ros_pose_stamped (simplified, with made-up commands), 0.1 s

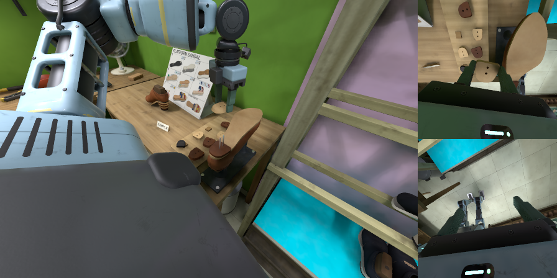R 367 -298 310, 0 0 -100, 0 -100 0, 110. L 453 375 206, 1 1 -100, -6 -100 -1, 50. Base. Head 55 42. Camera 176 68 425, 43 60 -67, 82 -58 0
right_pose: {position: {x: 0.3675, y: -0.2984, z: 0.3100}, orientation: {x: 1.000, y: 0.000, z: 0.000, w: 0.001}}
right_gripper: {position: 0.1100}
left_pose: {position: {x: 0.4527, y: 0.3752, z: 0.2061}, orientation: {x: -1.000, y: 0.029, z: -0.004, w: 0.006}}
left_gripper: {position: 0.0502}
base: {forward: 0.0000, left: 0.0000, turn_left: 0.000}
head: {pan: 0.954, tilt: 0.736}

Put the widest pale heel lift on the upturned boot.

right_pose: {position: {x: 0.3674, y: -0.2985, z: 0.3104}, orientation: {x: 1.000, y: 0.000, z: 0.000, w: 0.000}}
left_pose: {position: {x: 0.4321, y: 0.3183, z: 0.2051}, orientation: {x: -0.997, y: -0.075, z: -0.003, w: 0.001}}
left_gripper: {position: 0.0391}
base: {forward: -0.0002, left: 0.0002, turn_left: 0.000}
head: {pan: 0.952, tilt: 0.735}
